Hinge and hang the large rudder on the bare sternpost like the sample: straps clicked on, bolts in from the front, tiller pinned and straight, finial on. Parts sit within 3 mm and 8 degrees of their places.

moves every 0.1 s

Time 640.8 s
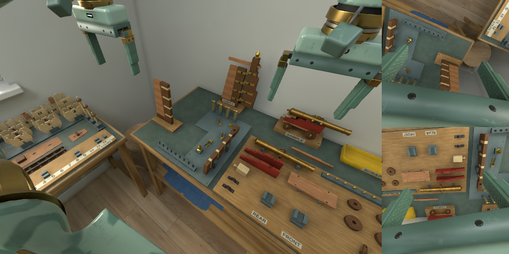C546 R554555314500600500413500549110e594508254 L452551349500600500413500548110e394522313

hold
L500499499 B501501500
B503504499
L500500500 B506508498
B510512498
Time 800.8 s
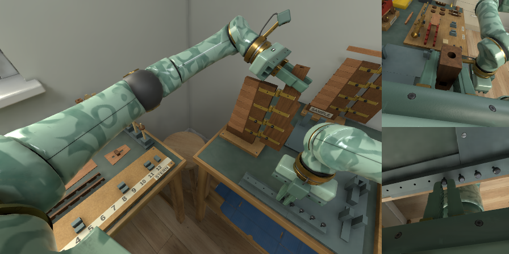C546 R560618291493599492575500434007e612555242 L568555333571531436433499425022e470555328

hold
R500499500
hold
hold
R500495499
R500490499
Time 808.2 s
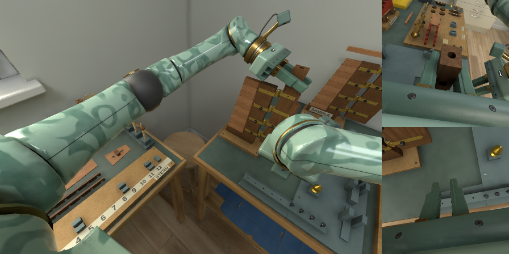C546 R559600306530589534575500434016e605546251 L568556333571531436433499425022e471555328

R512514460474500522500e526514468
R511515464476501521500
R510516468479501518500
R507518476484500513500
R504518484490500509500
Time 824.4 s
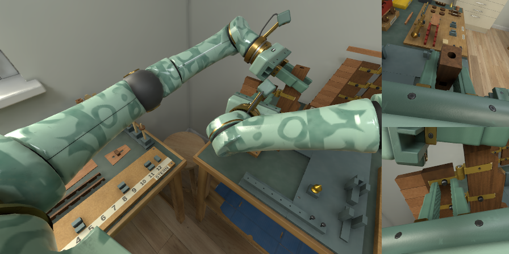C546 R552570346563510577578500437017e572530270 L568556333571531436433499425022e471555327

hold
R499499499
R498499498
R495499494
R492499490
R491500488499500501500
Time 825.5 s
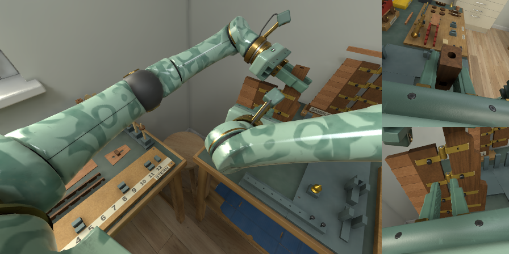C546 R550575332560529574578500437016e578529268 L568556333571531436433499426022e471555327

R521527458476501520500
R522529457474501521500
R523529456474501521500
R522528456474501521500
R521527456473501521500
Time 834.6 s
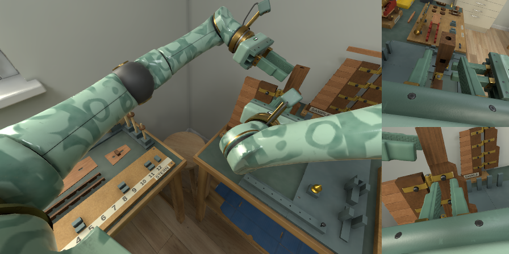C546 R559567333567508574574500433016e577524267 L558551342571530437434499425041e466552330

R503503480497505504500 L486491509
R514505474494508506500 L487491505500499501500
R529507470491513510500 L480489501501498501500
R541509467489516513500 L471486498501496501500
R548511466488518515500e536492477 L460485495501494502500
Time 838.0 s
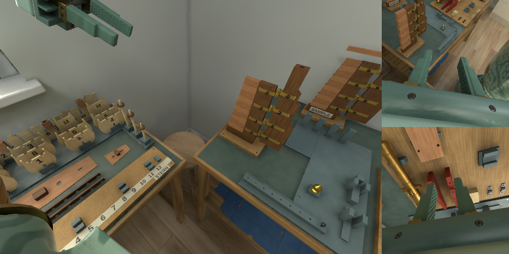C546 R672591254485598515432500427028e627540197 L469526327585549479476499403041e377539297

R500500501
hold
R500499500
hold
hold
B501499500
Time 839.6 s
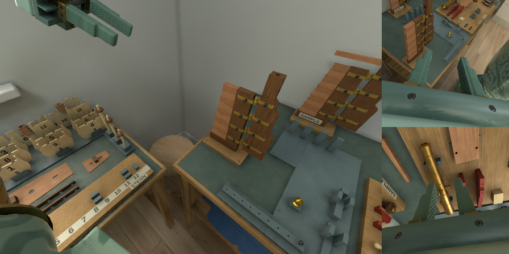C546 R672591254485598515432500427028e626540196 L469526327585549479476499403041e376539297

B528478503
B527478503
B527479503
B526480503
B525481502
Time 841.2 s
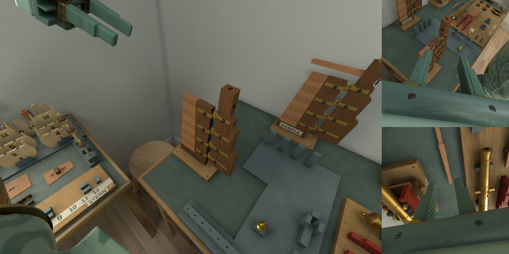C546 R672591254485598515432500427028e627540197 L469526327585549479476499403041e377539297

R499505500
R499512500
R498523501
R498533502
R497539502
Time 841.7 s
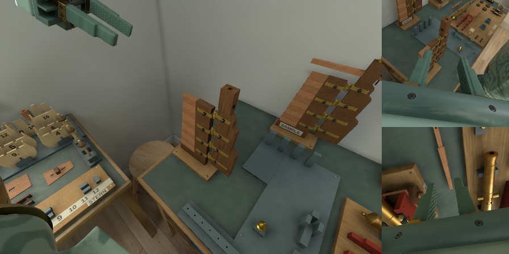C546 R671600255485598515432500427028e627544197 L469526327585549479476499403041e377539297

R498541502
R498537501
R499529500
R499519500
R499511500
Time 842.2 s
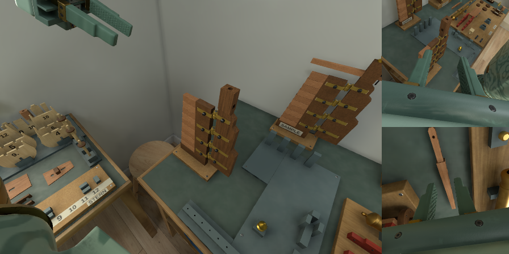C546 R670617255485598515432500427028e627550199 L469526327585549479476499403041e377539297

R500505500
hold
hold
hold
R500505499501500499500
R500510499502500499500
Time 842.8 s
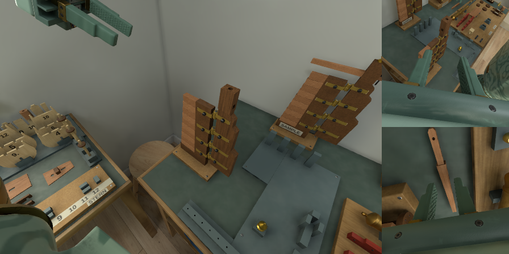C546 R670619256485598515432501427028e627551199 L469526327585549479476499403041e377539297

R500513499
R499513500
R499509500
R500504500
hold
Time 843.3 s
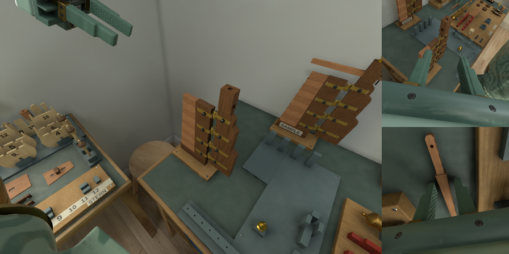C546 R670625255486598516432502427028e627554199 L469526327585549479476499403041e377539297

hold
R500499500500501500472
hold
hold
hold
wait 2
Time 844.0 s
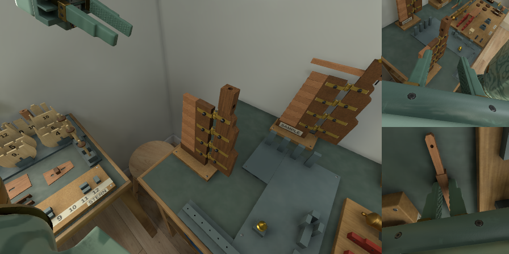C546 R671625256486598516431502428012e627554199 L469526327585549479476499403041e377539297

R499496499
R499492499
R500490499
R500490500e501493499
R500488500e501492499
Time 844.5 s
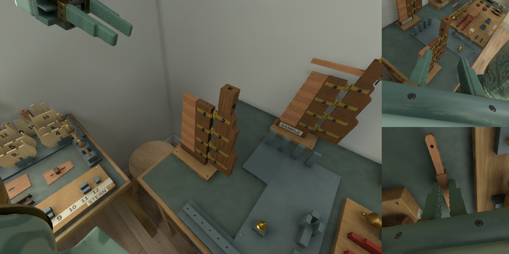C546 R670621255486598516431502428012e627551198 L469526326585549479476499403041e377539297

R499484501
R494478502
R487472505
R476470510501499501500
R466472516502499502500
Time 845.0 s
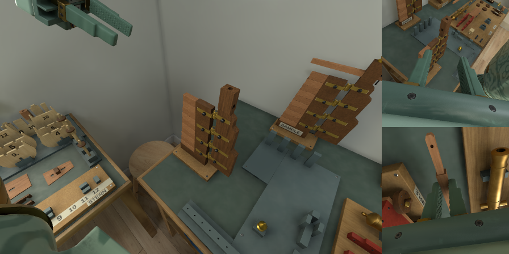C546 R663608259486597517431503427012e627547194 L469526326585549479476499403041e377539297

R457476520502500503500
R451478522502500503500
R449480524502500503500
R449480524502500503500e500491502
R448481524502500503500
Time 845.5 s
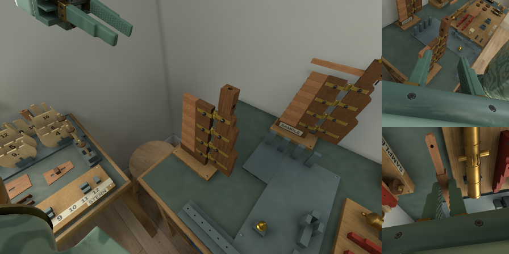C546 R638598271482596521431503428012e627543190 L469526327585549479476499403041e377539297

R448480524502500503500
R449481524502500503500
R449480524502500503500
R449480524502500503500
R448480524503499503500e499489522
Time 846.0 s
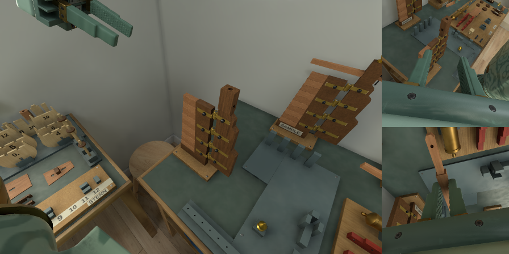C546 R612588284478595524431502428012e627540197 L469526327585549479476499403041e377539297

R449480524503499503500
R450481523502500503500
R450480523502500503500
R449480523502500502500
R449480523502500502500
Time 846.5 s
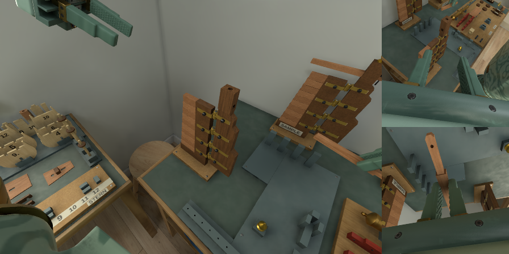C546 R588578295475593527431502428012e625533212 L469526327585549479476499403041e377539297

R450480523503500502500
R454482521503500503500e487486532
R460484518e487485527
R471488513501500502500
R481492509
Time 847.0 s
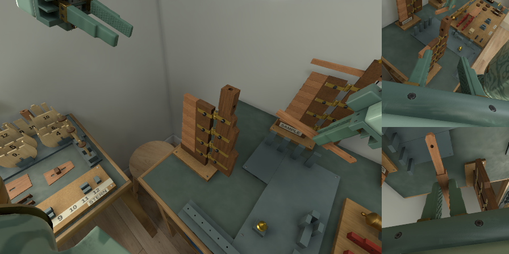C546 R565570306472591530431502428012e619526228 L469527327585549479476499403041e377539297

R491496504501500501500
hold
hold
hold
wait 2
R500498499 L500497499
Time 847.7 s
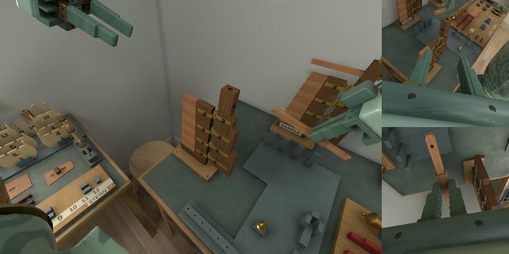C546 R564569307471591530431502428012e618526229 L469526327585549479476499403041e377539297

R499492499e499498499 L499492498e500495500
R499483499501500499500e498494499 L499484498e500488500
R499476498e496488498 L499477497501500500500e502484502
R499472498e495484498 L499472498e506488507
R500477499e496485498 L500476499e506490507
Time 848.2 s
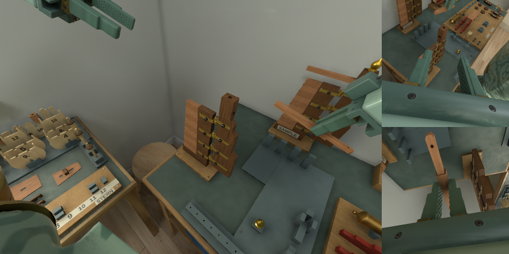C546 R565566310472591531431503428012e618529232 L470523329585549479476500403041e380542302

R500483501e496488498 L501483501e503490504
R500483500e496487498 L500484500e503489502
R500480499e496484498 L499480499e503486502
R500480499e496485498 L500480499e503486502
R500483500e496487498 L501482500e503486501
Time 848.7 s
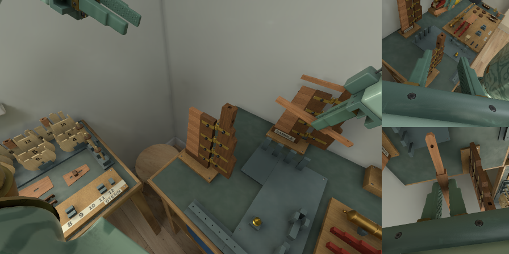C546 R567566313472591531431503428012e618531235 L473524333585549479476500403041e384545308

R500480501e496484498 L501481501e503485501
R499481500e496483498 L500481500e502483500
R500482499e496485498 L499482499e502485500
R501483500e496486498 L500482500e502484500
R500484501e496487499 L501484501499500500500e500482498
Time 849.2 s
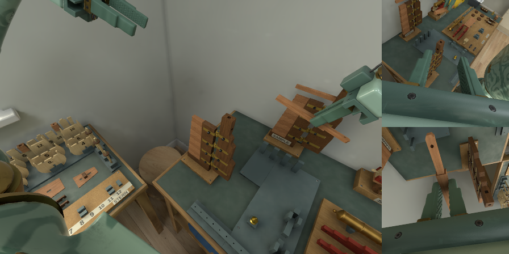C546 R569568317472591531431503428012e618534238 L475526337585549479476500403041e388548312

R500491500500500501500e497493500 L501490501e500487498
Re499501501 L500497501e501496500
hold
R500500500
L500498499
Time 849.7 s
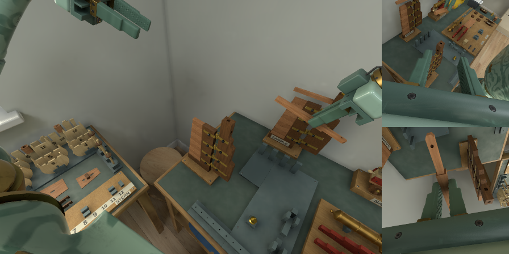C546 R570570318471591531431502428012e618536238 L475527338585549479476499403041e388548312

hold
R497499501 L500501498
R493499504 L500507499
R484500509 L499515499
R475500514501500501500 L498525499
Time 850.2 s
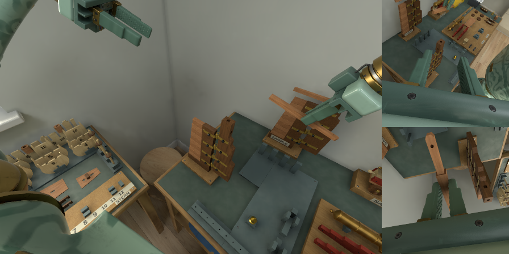C546 R565570321471591531431502428012e616536241 L475531338585549479476499403041e386547310

R465501519 L497534498
R458501523501500501500 L497542498
R455501526501500502500 L497544497
R454501527502500502500 L498540497
R454502527502500502500 L498531498
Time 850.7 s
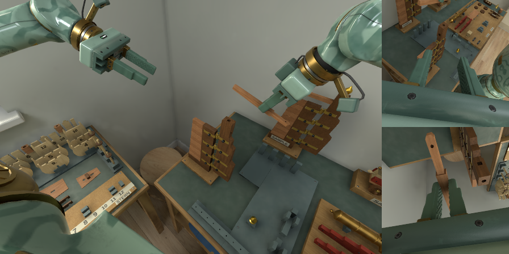C546 R543571334469589532431502428012e603535257 L475553337585548479477499403041e378536298

R453502527 L498522499
R453502525502500502500 L498513499
R452504523503500502500
R452507518503500503500 L500500499
R452510514503501503500
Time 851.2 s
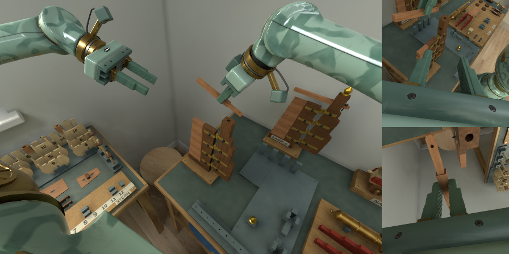C546 R518574346465587534431501427012e583537270 L474557337585548479477499403041e377535296

R457513508503501503500
R465514501503500503500
R477513496502500503500e494507502
R491511493501500502500e503505499
R500508492e508504497
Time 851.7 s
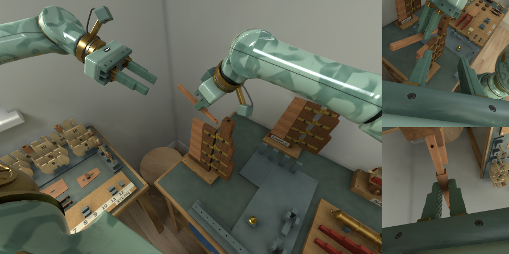C546 R506580346462585538431501428012e576541274 L474557337585548479477499403041e377535296

R504506493500500501500e509504497
R504503495
hold
hold
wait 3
L501500499
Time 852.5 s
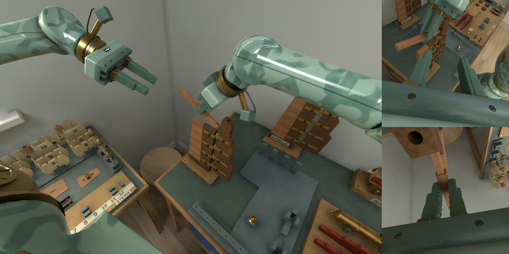C546 R507582344461584537431500428012e578542273 L474557337585548479477499403041e377535296

hold
hold
L500499499
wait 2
R502499498501499500500
R504499497
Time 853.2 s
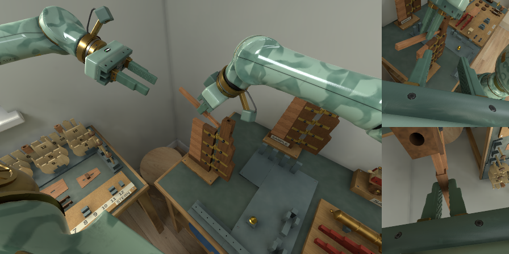C546 R507582344461584538431501428012e579542272 L475557337585548479477499403041e377535296

R505499496
R504500496
R503500497
R502499498
R501498499
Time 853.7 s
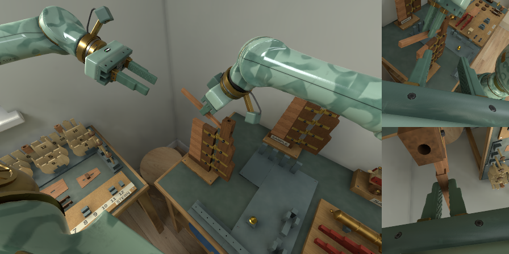C546 R509582343461584538431501427012e581542271 L475557337585548479477499403041e377535296

R500498499499499499500
R500498500498499498500
R499498500498500498500
R499500500496501496500
R499502500495500494500
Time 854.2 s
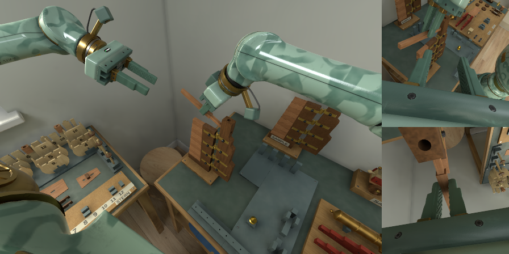C546 R508582343465587534431500427012e579541272 L475557337585548479477499403041e377535296

R499503500494500493500
R499503500494500494500
R500504499494500494500
R501504499495500494500
R501502499497500495500
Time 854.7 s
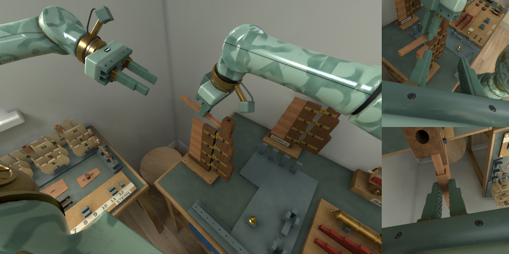C546 R508584343474593525432501427012e570538275 L475557337585548479477499403041e377535296

hold
hold
hold
R500502499497500497508
R501504498494500494500
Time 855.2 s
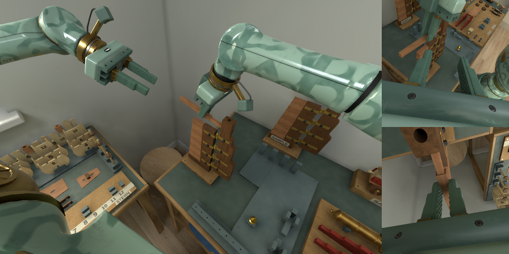C546 R508585343476594523432501427012e568537275 L475557337585548479477499403041e377535296

R502505498494500493500
R502504497495500494500
R503503496496500496500
R504502496498500497500
R503501497
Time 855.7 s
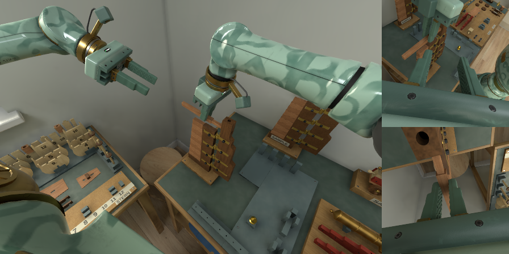C546 R510587342485598516432501427012e562537277 L475557337585548479477499403041e377535296

hold
hold
R500499499499500500508
hold
hold
hold
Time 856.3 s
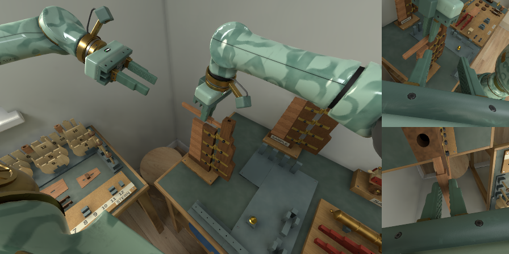C546 R510587342485598515432501427013e562537277 L475557337585548479477499403041e377535296

R502500497500499500500
R504500495500499499500
R507500492
R509500491
R510500490499501500500
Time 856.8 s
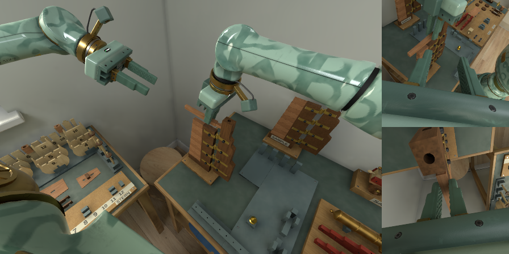C546 R513588339486598515432501426013e567536276 L475557337585548479477499403041e377535296

R510500490
R509499491499501500500
R508499493
R505500495
hold
